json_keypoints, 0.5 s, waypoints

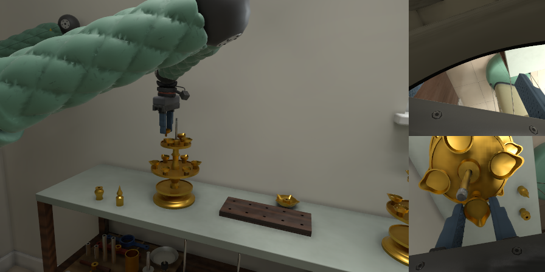R 713 -20 269, 1 0 -100, -91 -42 0, 33. L 562 521 431, 0 0 -100, 0 -100 0, 110. Base. Camera 150 -852 500, 65 72 -24, 75 -66 6
{"right": {"points": [712.8, -20.3, 388.5, 737.4, -9.3, 268.6, 689.4, -31.4, 268.4]}, "left": {"points": [561.8, 521.3, 550.7, 561.6, 456.3, 430.7, 561.5, 586.3, 430.7]}, "base": [0.0, 0.0, 0.000]}

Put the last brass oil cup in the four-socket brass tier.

{"right": {"points": [713.7, -20.0, 377.9, 733.8, -10.9, 258.0, 694.6, -29.0, 257.8]}, "left": {"points": [562.1, 520.9, 550.6, 562.0, 456.0, 430.5, 561.9, 586.0, 430.7]}}
